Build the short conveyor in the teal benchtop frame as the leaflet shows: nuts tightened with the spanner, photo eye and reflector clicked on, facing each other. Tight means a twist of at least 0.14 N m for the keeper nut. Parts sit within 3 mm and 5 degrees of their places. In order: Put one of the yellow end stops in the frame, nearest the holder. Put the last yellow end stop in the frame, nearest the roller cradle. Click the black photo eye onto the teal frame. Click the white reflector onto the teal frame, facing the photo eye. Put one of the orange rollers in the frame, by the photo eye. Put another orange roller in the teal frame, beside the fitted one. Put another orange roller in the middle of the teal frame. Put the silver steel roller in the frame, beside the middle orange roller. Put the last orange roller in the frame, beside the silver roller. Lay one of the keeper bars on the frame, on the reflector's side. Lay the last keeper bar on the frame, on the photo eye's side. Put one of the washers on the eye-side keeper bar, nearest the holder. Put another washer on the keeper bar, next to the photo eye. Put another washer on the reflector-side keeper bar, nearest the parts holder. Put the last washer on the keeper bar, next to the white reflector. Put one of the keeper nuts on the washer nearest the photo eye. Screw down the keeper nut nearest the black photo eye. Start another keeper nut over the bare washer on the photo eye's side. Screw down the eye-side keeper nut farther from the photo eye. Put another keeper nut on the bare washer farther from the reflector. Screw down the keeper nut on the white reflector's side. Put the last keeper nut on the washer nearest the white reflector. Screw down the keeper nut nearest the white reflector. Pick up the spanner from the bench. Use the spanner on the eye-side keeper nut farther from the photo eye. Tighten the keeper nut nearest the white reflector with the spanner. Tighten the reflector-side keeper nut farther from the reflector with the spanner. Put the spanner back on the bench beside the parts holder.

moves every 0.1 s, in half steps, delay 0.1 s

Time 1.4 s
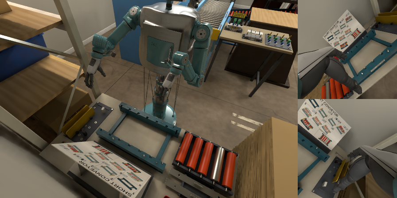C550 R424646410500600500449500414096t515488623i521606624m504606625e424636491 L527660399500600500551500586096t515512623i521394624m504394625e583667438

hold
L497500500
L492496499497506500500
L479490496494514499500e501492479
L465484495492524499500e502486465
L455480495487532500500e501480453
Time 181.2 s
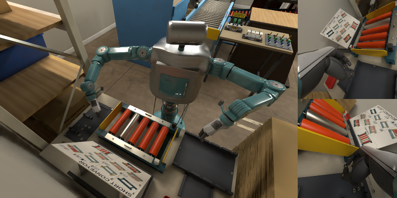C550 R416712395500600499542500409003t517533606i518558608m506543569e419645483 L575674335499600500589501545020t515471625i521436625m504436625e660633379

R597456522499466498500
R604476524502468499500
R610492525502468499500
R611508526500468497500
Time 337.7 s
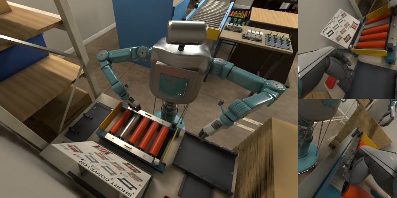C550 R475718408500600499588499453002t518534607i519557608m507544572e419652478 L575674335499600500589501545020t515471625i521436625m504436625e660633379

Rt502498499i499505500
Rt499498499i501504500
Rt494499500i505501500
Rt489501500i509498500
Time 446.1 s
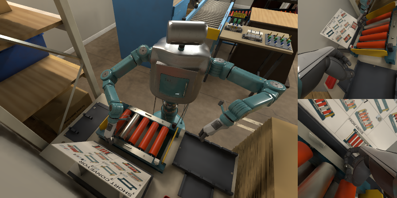C550 R443718351499600499453499412000t509537605i527556606m506544572e430668442 L575674335499600500589501545020t515471625i521436625m504436625e660633379

R500502500t505503499
Ri496496497
Rt506502498i497497497
Rt506502498i496497497
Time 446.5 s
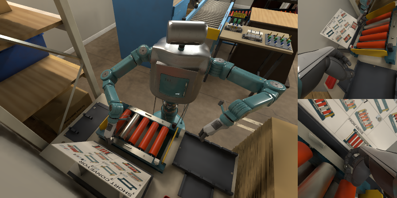C550 R443718351499600499453499412000t511537606i524556608m506544572e431668442 L575674335499600500589501545020t515471625i521436625m504436625e660633379

Rt506503498
Rt506503498i497497498
hold
Rt504504498
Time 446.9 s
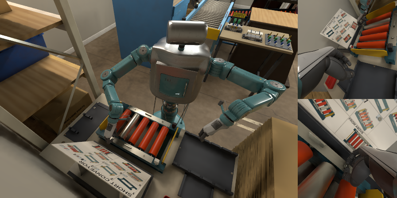C550 R443718351499600499453499412001t515535605i520558607m506544572e430668442 L575674335499600500589501545020t515471625i521436625m504436625e660633379

Rt502498500i499502500
Rt502497500i499505500
Rt500497500
Rt496499500i503502500
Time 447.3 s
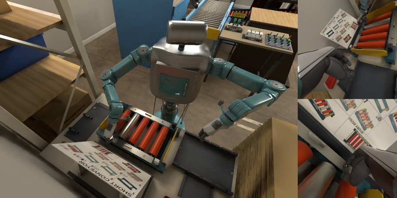C550 R443718351499600499453499412004t518533606i518560607m506544572e430668442 L575674335499600500589501545020t515471625i521436625m504436625e660633379

Rt492501500i508499500
Rt490502500i510496500
Rt492503500
Rt497504499i502495499
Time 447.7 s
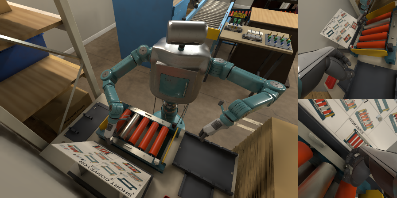C550 R443718351499600499453499412005t511533606i526561607m506544572e431668442 L575674335499600500589501545020t515471625i521436625m504436625e660633379

Rt502506499i497494498
Rt504507499i495493498
Rt505504500
Rt504503499i497496498
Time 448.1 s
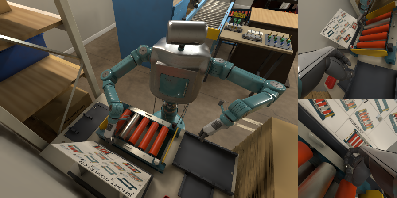C550 R443718351499600499453499412000t509538605i526556607m506544572e431668442 L575674335499600500589501545020t515471625i521436625m504436625e660633379

Rt505502499
Rt506502498i497497497
Rt506502498i496497497
Rt506503498i495497498
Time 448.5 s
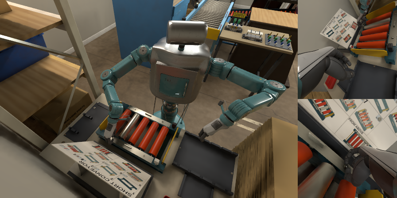C550 R443718351499600499453499412000t511537606i525557607m506544572e431668442 L575674335499600500589501545020t515471625i521436625m504436625e660633379

Rt506503498
Rt506504498i498496498
hold
Rt502499500i499501500
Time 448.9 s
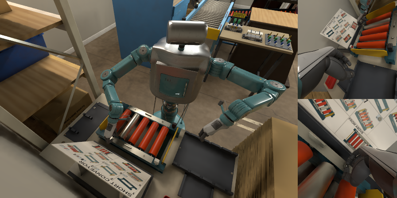C550 R443718351499600499453499412001t516535606i519558607m506544572e430668442 L575674335499600500589501545020t515471625i521436625m504436625e660633379

Rt502498499i499504499
R502500499t501497499i499505499
Rt498498499i502503499
Rt493500500i506500500
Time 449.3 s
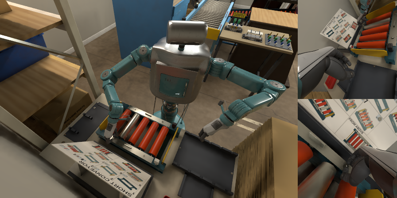C550 R443718351499600499453499412005t519533605i518561607m506544572e430668442 L575674335499600500589501545020t515471625i521436625m504436625e660633379

Rt489502500i509497500
Rt490503500i508496500
Rt495503500i504496500
Rt501505500i499494500
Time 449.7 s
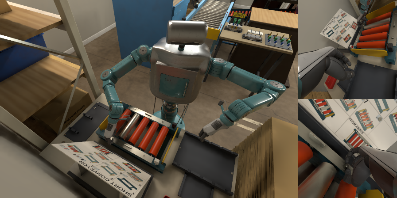C550 R443718351499600499453499412004t508533605i527560607m506544572e431668442 L575674335499600500589501545020t515471625i521436625m504436625e660633379

Rt505507499i496493499
Rt505505499
Ri497496498
Rt505503499i497497498
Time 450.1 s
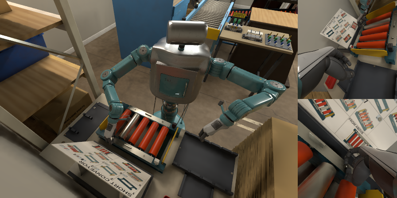C550 R443718351499600499453499412000t509538605i526556607m506544572e431668442 L575674335499600500589501545020t515471625i521436625m504436625e660633379

Rt505502499i496497498
Rt506502498
Rt506502498i496497497
Rt507503498
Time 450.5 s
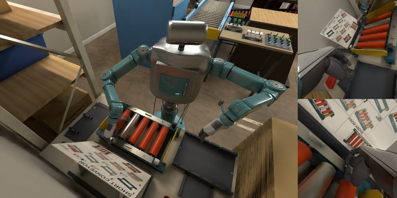C550 R443718351499600499453499412000t511537606i523557608m506544572e430668442 L575674335499600500589501545020t515471625i521436625m504436625e660633379

Ri497497498
Rt506503498
Rt503499500i499501500
Rt503498500i500504500
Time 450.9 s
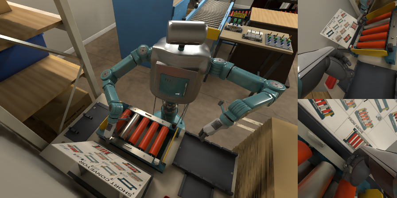C550 R442718351499600499453499412000t516535605i519557607m506544572e430668443 L575674335499600500589501545020t515471625i521436625m504436625e660633379

Rt502497500i499505500
Rt500498500i500504500
Rt495499500i504501500
Rt491501500i508498500
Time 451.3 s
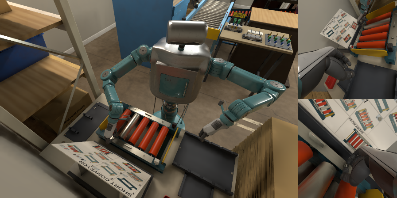C550 R443718351499600499453499412006t518532606i518562607m506544572e430668442 L575674335499600500589501545020t515471625i521436625m504436625e660633379

Rt490502500i510496500
Rt494503500i506496500
Rt499504499i501495499
Rt503506499i497494498
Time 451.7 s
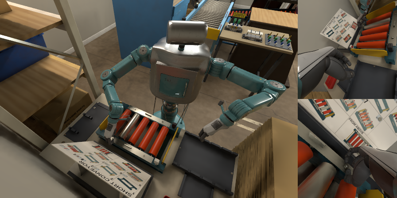C550 R443718351499600499453499412003t508534606i528559607m506544572e431668442 L575674335499600500589501545020t515471625i521436625m504436625e660633379

Rt505507499i496493498
Rt504504499
Rt504503499i497497499
Rt504503498i496497498
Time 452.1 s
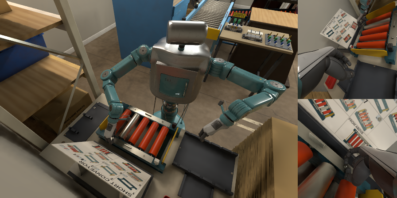C550 R443718351499600499453499412000t510537606i526555607m506544572e431668442 L575674335499600500589501545020t515471625i521436625m504436625e660633379

Rt505502498
Rt506503498i496497498
Rt507503498i496497498
hold
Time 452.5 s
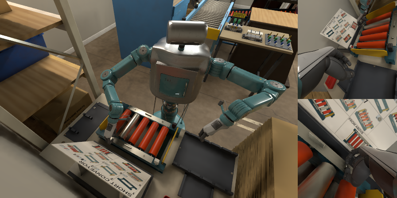C550 R443718351499600499453499412000t513536606i522557608m506544572e430668442 L575674335499600500589501545020t515471625i521436625m504436625e660633379

Rt506504498i498497498
hold
Rt503499499i499502499
Rt503498499i499505499
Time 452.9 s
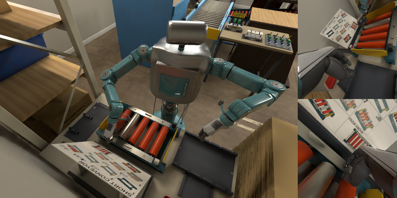C550 R443718351499600499453499412001t517535606i519558608m506544572e430668443 L575674335499600500589501545020t515471625i521436625m504436625e660633379

Rt501497499
Rt497498500i502503500
Rt492500500i507499500
Rt489502501i509497500
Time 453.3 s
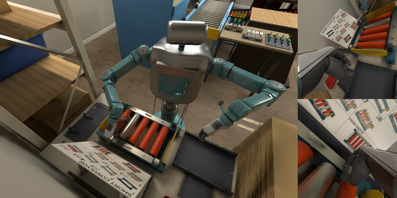C550 R443718351499600499453499412007t517532605i520563607m506544572e431668442 L575674335499600500589501545020t515471625i521436625m504436625e660633379

Rt491503500i507495499
Rt496504500i503495499
Rt502505499i499494499
Rt505507499i496493499
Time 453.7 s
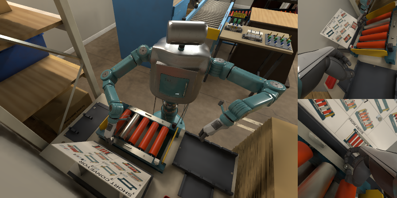C550 R443718351499600499453499412001t507535605i528558606m506544572e431668442 L575674335499600500589501545020t515471625i521436625m504436625e660633379

Rt505505499
Rt504503499
Rt505503499i497497498
Rt505503498i496497497
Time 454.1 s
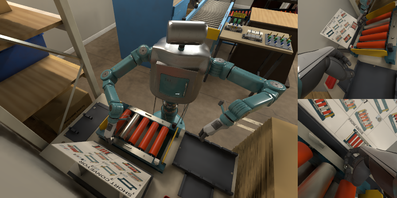C550 R443718351499600499453499412000t510537606i526556608m506544572e431668442 L575674335499600500589501545020t515471625i521436625m504436625e660633379

Rt506503498i496497497
Rt507503497i496497497
Ri496496498
Rt506504498
